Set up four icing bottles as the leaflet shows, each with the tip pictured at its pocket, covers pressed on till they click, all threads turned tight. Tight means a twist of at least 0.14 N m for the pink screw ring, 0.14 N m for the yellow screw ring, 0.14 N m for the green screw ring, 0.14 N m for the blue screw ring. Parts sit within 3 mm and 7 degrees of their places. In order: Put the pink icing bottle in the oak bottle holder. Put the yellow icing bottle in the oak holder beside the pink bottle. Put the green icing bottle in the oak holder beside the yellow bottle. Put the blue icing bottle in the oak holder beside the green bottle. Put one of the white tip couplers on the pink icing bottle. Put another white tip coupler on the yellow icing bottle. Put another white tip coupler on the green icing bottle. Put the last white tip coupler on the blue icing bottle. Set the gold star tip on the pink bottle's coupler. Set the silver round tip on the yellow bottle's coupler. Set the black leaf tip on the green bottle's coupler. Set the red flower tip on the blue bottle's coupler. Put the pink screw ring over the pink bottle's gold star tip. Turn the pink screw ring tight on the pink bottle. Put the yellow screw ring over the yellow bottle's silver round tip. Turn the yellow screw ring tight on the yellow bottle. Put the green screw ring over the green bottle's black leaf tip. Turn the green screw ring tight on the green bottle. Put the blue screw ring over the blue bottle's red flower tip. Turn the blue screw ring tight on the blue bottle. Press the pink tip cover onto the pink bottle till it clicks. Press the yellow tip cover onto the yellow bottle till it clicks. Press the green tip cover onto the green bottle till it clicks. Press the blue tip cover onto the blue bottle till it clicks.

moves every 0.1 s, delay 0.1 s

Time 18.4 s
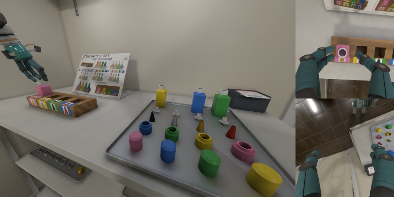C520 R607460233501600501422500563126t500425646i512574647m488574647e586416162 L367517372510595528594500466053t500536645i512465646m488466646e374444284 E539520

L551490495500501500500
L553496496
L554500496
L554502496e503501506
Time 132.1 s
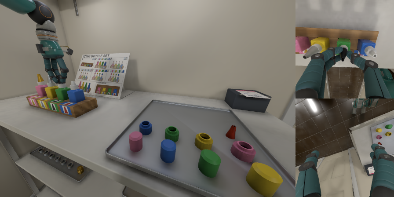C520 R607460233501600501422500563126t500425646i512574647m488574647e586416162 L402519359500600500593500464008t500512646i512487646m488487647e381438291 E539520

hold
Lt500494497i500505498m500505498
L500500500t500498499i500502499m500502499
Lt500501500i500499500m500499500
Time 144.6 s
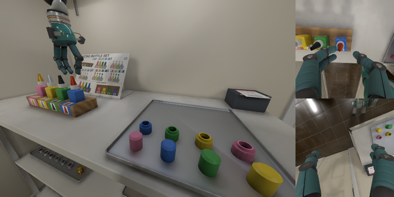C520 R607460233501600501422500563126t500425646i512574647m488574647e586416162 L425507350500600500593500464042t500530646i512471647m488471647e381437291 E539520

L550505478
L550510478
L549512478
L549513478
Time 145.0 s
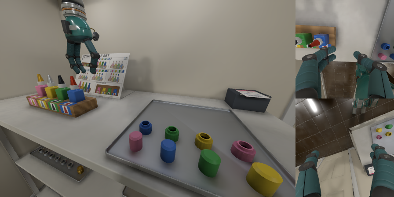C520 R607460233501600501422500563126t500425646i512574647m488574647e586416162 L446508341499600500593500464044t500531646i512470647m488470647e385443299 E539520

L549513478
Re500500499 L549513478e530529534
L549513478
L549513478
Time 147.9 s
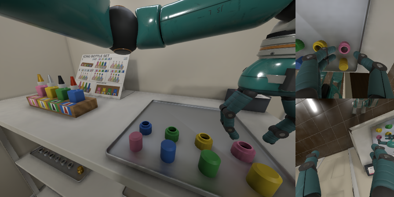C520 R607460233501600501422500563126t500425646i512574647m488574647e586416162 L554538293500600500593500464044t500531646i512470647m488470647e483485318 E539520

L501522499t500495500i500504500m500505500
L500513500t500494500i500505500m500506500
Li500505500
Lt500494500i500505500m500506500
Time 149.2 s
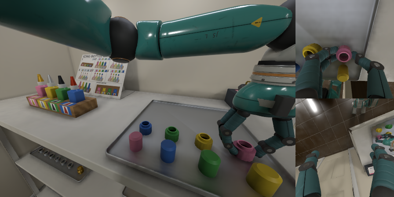C520 R607460233501600501422500563126t500425646i512574647m488574647e586416162 L553546293500600500593500464029t500523645i512476646m488477647e483489318 E539520

L468471514500488500500
L458475518500484500500
L454481519499483500500
L453486520499483501500
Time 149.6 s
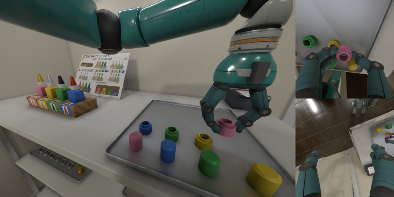C520 R607460233501600501422500563126t500425646i512574647m488574647e586416162 L541534298501600500598499480029t500523645i512476646m488477647e471483325 E539520

L452488520500482501500
L452489521500482501500
L452490521500482501500
L452490520500482501500
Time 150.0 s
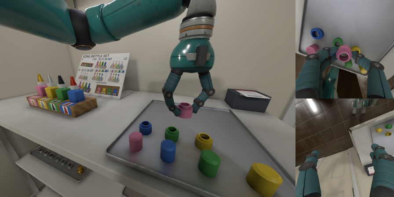C520 R607460233501600501422500563126t500425646i512574647m488574647e586416162 L520528307501600500600499507029t500523645i512476646m488477647e449480330 E539520

L452489521500482500500
L452489521499483500500
L452489520499483501500
L452489520500482501500
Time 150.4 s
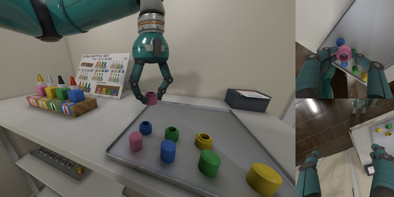C520 R607460233501600501422500563126t500425646i512574647m488574647e586416162 L499523316501600500594499533029t500523645i512476646m488477647e425474329 E539520

L452489521500482500500
L452490521500482500500
L452490520500482501500
L453489520499482501500
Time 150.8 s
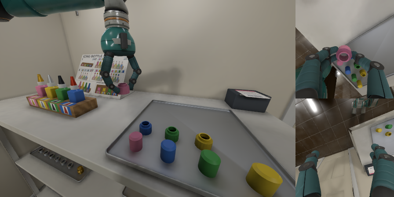C520 R607460233501600501422500563126t500425646i512574647m488574647e586416162 L478518325501600500582499557029t500523645i512476646m488477647e403464320 E539520

L453489521500482500500
L452489521500482500500
L452489520500482500500
L453489520500482500500
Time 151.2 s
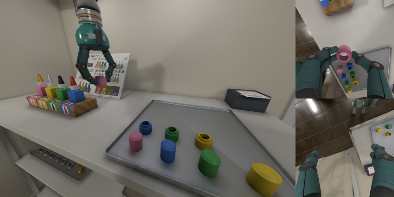C520 R607460233501600501422500563126t500425646i512574647m488574647e586416162 L457514334500600500563500578029t500523645i512476646m488477647e388449305 E539520

L453489521500482501500e489477472
L452489521500482501500e491483475
L452489521500483500500
L452489521500482500500
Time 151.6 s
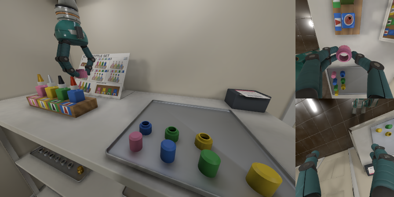C520 R607460233501600501422500563126t500425646i512574647m488574647e586416162 L435509343500600500540500592029t500523645i512476646m488477647e382437292 E539520

L452489521500482500500
L452489521500482500500
L453489521500482501500
L453490521500482501500
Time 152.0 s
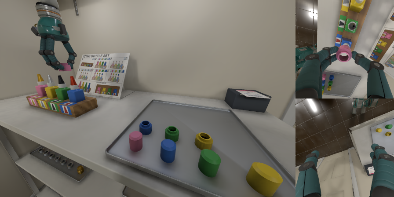C520 R607460233501600501422500563126t500425646i512574647m488574647e586416162 L414504353501600500513500599029t500523645i512476646m488477647e381433286 E539520

L452490521500482500500
L452490521500482500500
L452490521500483501500
L452492521501483501500
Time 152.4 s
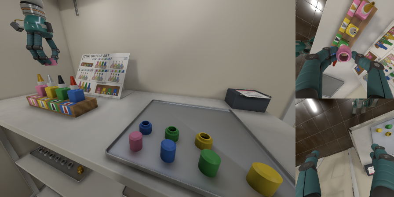C520 R607460233501600501422500563126t500425646i512574647m488574647e586416162 L393499362501600499486501599029t500523645i512476646m488477647e382434288 E539520

L452495522501482500500
L454502521500482500500
L458511519500484501500
L472520513500490501500
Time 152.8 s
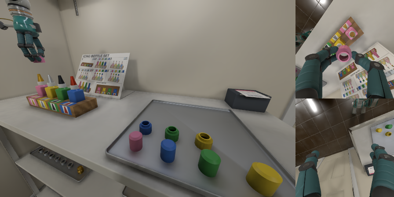C520 R607460233501600501422500563126t500425646i512574647m488574647e586416162 L372497371501600500460501592029t500523645i512476646m488477647e383441297 E539520

L486523507500496501500
L495518502501499501500
L499512500
L500506500
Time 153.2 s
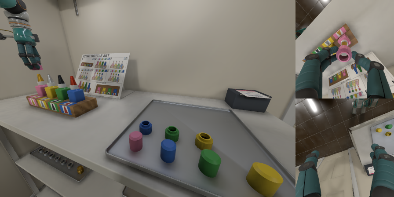C520 R607460233501600501422500563126t500425646i512574647m488574647e586416162 L364506374500600500452500588029t500523645i512476646m488477647e385448302 E539520

hold
L500502501
L500501500
hold
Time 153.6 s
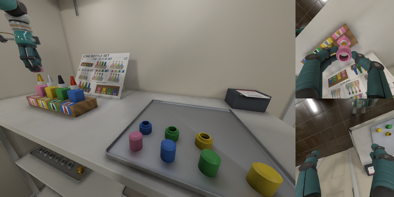C520 R607460233501600501422500563126t500425646i512574647m488574647e586416162 L364507374500600500452500588029t500523645i512476646m488477647e385448302 E539520

hold
hold
L500504499
L499509498
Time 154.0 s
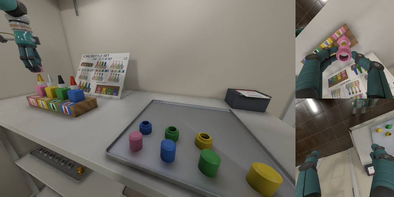C520 R607460233501600501422500563126t500425646i512574647m488574647e586416162 L364507374500600500452500588029t500523645i512476646m488477647e384448302 E539520

L499514499
L499518500
L500518500
L500514500
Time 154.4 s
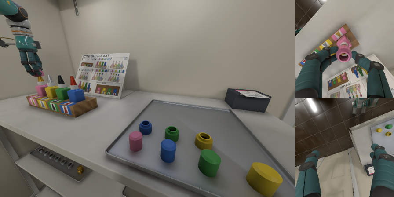C520 R607460233501600501422500563126t500425646i512574647m488574647e586416162 L364513374500600500452500588029t500523645i512476646m488477647e384448302 E539520

L500509500
L500504500
L500501500
hold
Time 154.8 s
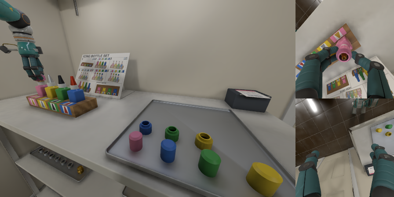C520 R607460233501600501422500563126t500425646i512574647m488574647e586416162 L364517374500600500452500588029t500523645i512476646m488477647e384449302 E539520

Lt500484495i500513496
hold
L500500500
L500502500
L500504500
